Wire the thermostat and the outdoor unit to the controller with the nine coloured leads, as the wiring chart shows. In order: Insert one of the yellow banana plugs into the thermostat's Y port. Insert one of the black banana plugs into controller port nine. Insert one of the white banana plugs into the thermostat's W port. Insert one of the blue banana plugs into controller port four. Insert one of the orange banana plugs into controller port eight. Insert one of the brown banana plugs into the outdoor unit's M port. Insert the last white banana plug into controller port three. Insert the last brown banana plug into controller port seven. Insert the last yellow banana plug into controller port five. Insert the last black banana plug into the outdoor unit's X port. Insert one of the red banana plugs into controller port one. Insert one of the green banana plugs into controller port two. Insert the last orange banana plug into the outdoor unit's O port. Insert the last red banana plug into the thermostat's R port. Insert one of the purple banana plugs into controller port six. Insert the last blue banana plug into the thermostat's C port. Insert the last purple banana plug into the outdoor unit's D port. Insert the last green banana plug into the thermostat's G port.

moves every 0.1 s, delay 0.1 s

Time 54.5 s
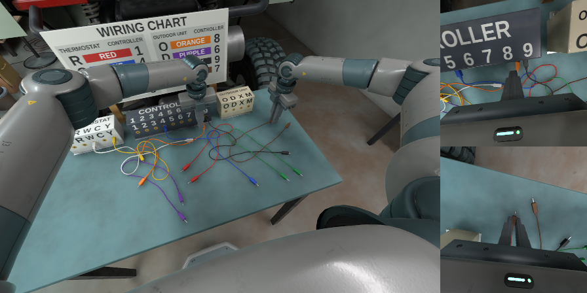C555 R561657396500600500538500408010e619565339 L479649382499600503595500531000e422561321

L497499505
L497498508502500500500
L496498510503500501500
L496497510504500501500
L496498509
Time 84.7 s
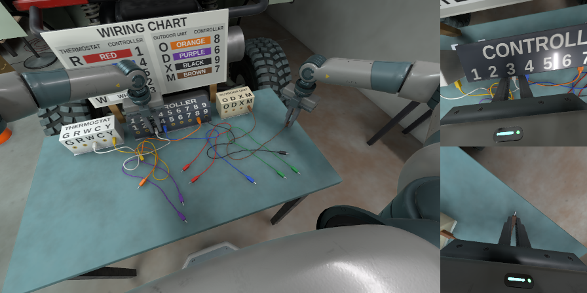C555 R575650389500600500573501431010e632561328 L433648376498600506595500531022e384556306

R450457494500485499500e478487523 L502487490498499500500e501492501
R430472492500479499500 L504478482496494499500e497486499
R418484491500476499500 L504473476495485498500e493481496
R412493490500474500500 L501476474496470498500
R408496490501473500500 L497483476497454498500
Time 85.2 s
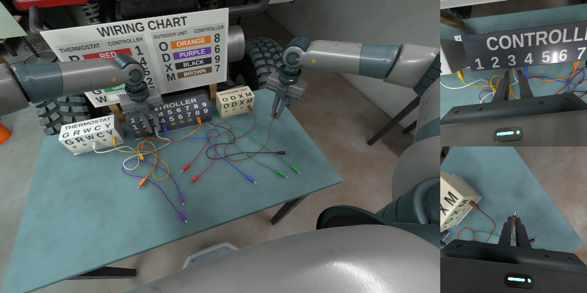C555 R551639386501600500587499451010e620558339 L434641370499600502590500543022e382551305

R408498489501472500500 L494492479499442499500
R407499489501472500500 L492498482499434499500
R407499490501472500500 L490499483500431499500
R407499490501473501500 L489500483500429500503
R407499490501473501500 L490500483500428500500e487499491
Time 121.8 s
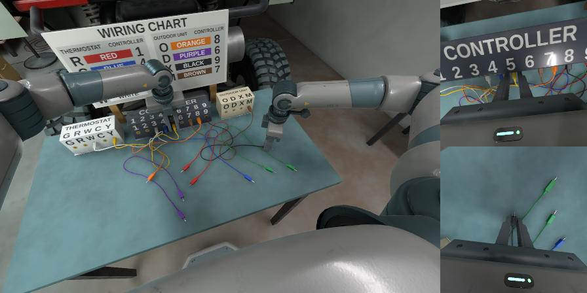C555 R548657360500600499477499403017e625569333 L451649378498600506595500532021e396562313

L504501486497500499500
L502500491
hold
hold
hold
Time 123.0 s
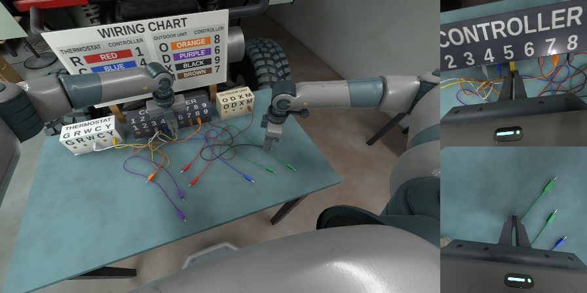C555 R547657360500600500477500403010e625569333 L453650374499600503595500532006e396562312

R499492499 L497498508502500500500
R499490499 L495498512503500501500
R499489500 L494497515505500501500
R499491500 L493497516505500502500
R499493500 L493496517506500502500
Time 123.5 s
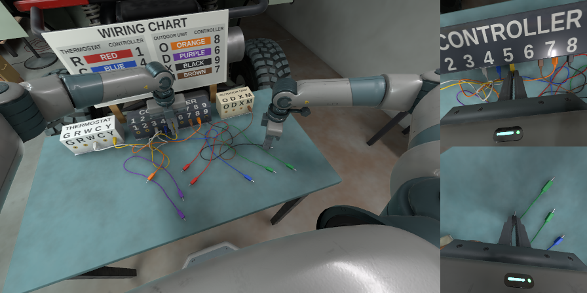C555 R547655360500600500477500403010e625568334 L453650375499600503595500531006e396562314

L492495517
L493494517
L494494514
L495494510504499500500
L496495506503499500500
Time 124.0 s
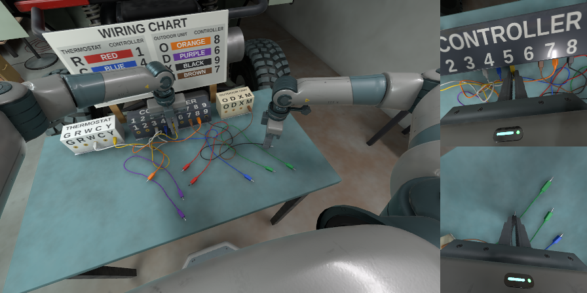C555 R547654361500600500477500403010e625568334 L452650376498600503595501531007e397562314

L497496503
L498497501502500500500
L498497500
hold
hold
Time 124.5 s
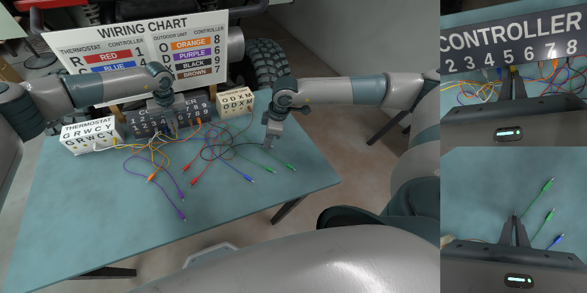C555 R547654360500600500477500403010e626567333 L453650375499600503595500532007e396562313

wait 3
R499499498
R497498497
R496497496
hold
hold
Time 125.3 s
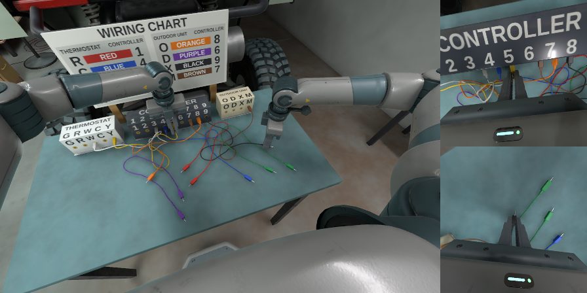C555 R547654359500600500477500403010e626567333 L453650375499600504595500531007e396562312

hold
hold
R499492498 L499497499500500500500
R499484499500499500500 L499497498500500500515
R497470502500494500500
R495460507500486499500 L499497498500500500500
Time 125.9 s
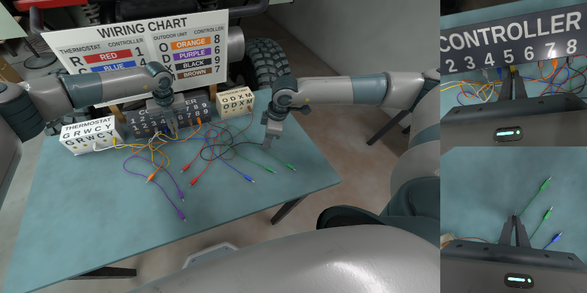C555 R546651359500600500477500403010e626566333 L452650375499600503595500531022e396562312

R491462517500470499500 L501494495
R486470528500455498500e480486519 L502489491499499500500
R483483536500442498500e473489523 L505478484498496499500
R481491540500435498500 L507470476498491499500
R480496542501432498500 L510472469498477499500
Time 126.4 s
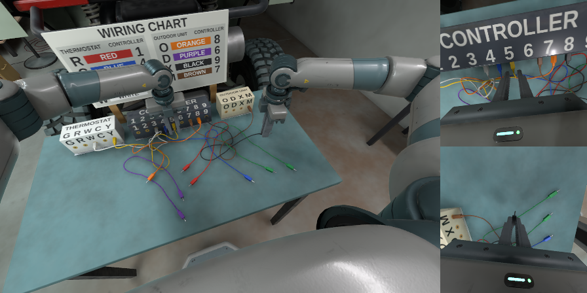C555 R542640368501600500524500403010e620561339 L453646372499600502594500533022e394559312

R479497543502430498500 L511479465498462499500
R479498543503430499500 L513489464499449499500
R479498544503429499500 L514496463499440499503
R478499544503429499500 L514499463499436499500
R479500543503431499500 L514501463500433499500
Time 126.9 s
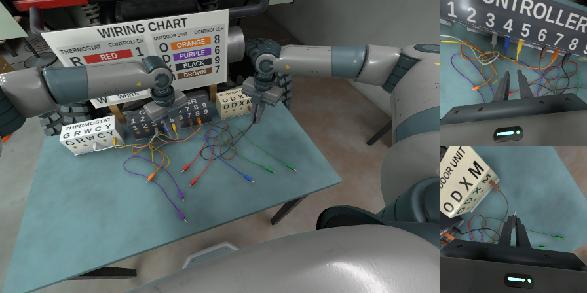C555 R535640384501600503591500459010e609561347 L458640360500600501564500577025e390557310

R480508540503439500500e471501515 L514501463500433500500e496505498
R483517535502450500500 L514501463500432500500e497505498
R487523527502466500500 L513501463500433500500e497504498
R492523518 L513501464500434499500
R495518510 L512501466500439499500
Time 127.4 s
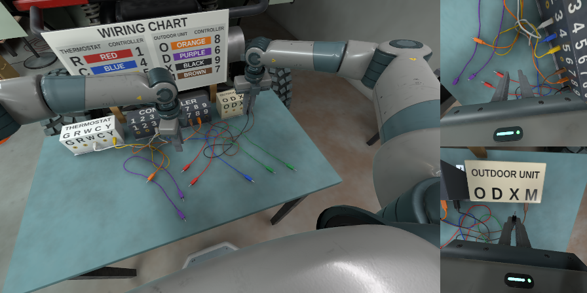C555 R528645398498600505596500527010e600562351 L464641347500600501482499598025e389558309

R497512504 L511500470499446499500
L508500477499458500500
R499502500 L506500483499470500500
L504500489500481500500
L502500493500489500500
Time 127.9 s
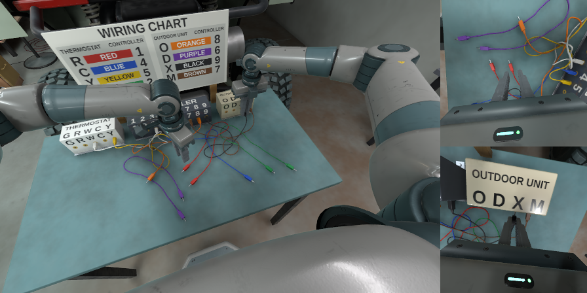C555 R527649400498600506595500531010e599564351 L467641337500600500429500570025e388561308

hold
hold
hold
hold
R499498502
R498498505
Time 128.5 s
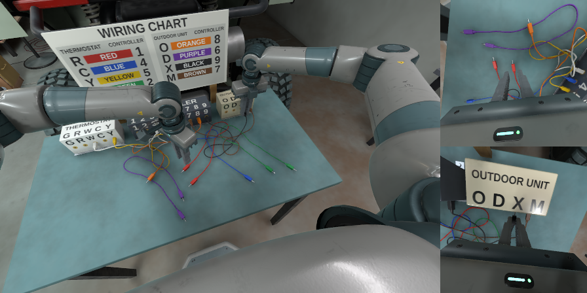C555 R527649400498600506595500531010e599564351 L468642336500600500424500565025e389562308

R496498509
R496498510
R497498508
hold
hold
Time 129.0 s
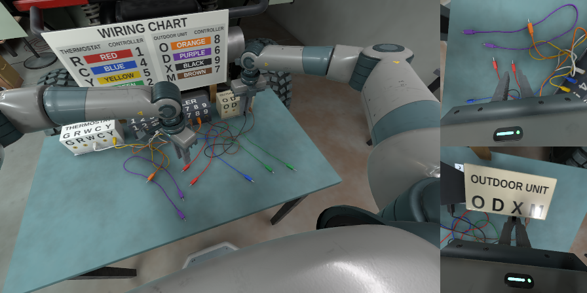C555 R526649403499600505595500531010e596564353 L468642336500600500424500565025e388562308

hold
hold
R498496503
R497496507502500501500
R495495511503500501500 L499499499
R494494514505500501500 L499500499
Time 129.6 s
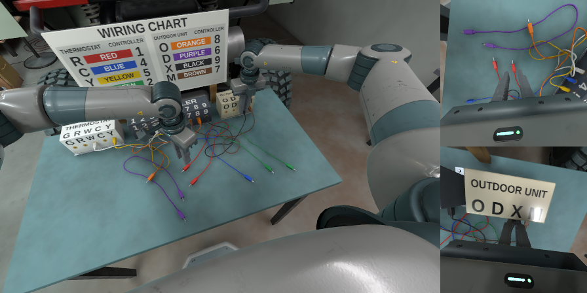C555 R526649405498600505595500532010e595564353 L468641336500600500424500565025e388562308

R494494515506500502500 L500506500500499500500
R493493517507500502500 L500515500
R494493518 L500530501500498500500
R494494516 L500542502500498500500
R496495512505500502500 L500543501
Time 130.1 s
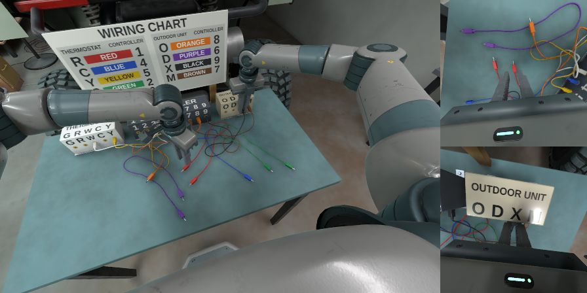C555 R525649407498600506595500532011e593565355 L468646337500600500423500564025e389566310

R498496506503500501500 L500536501
R499496503502500501500 L499522500
R499497501 L499512500
R499497500
L500501499
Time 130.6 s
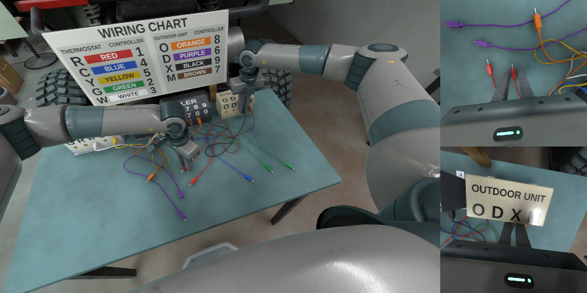C555 R526649406498600506595500532010e595564353 L468658337500600500423500563025e390572308

R498497501501500501500
L500499498500500500475
hold
hold
hold
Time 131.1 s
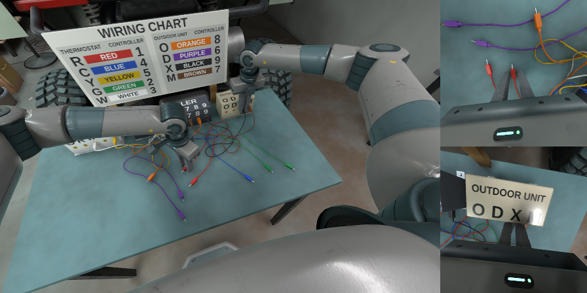C555 R526649406498600506595500532010e595564353 L468658337500600500423500563025e390572308

hold
hold
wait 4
R499497499501500500500 L499493499
R499497498500500500511 L499485499
L498469500501501499500
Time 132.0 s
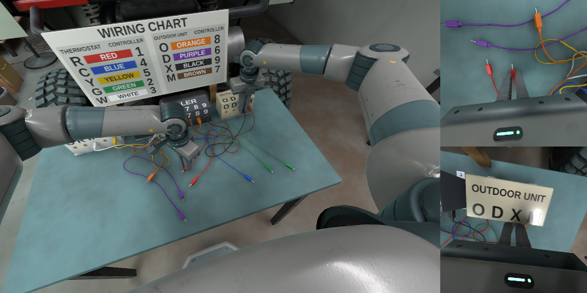C555 R525649406498600506595500532014e595564353 L468657337500600500423500563011e390572308

R500497497499500499500 L495457501500505500500
R501493494499500499500 L485452505500517500500
R503487490498501499500 L474456510499531501500e482464495
R508478479496506499500 L463469516499545501500e477470490
R514471468495514499500 L455482520499555501500e474477486
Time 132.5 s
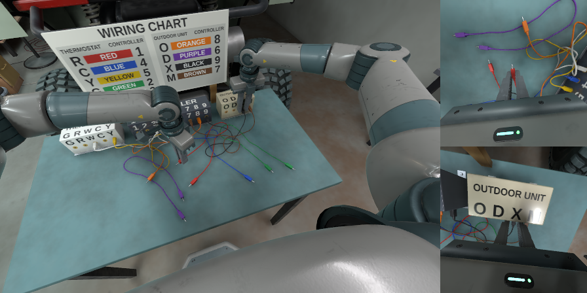C555 R526647404499600505595500531021e596563353 L464643339500600500436500577011e385560307

R521475456495529499500 L450492523500561501500e474485484
R528483448496544500500 L448497524500564501500e474488483
R532492444498556500500 L447498524500565501500
R535497443499562500500 L447498524500565501500
R535499444499564500500e544499472 L448498524500564501500
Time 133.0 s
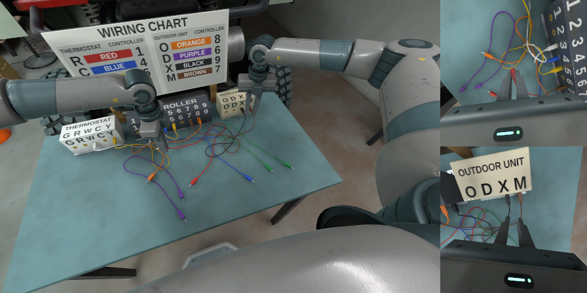C555 R535639388500600501599500486021e611560346 L445639348499600500509500600011e376555300

R535500444499565500503e542498471 L448499524501564501500
R534501444499565500500 L448500524501564501500
R534502443499565500500 L449502524501563501500
R534501443499566500500 L455510523501555501500
R535500443499566500500 L463520522501544501500
